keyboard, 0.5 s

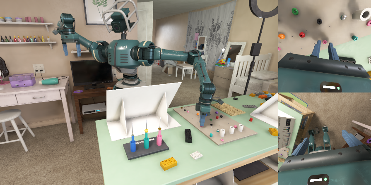R -439 100 1008, 0 100 0, -89 0 46, 110. L 363 467 756, 0 100 0, -27 0 -96, 26. Base. Camera 504, 0 35 94, 100 1 0

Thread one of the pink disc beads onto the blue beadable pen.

L> f12
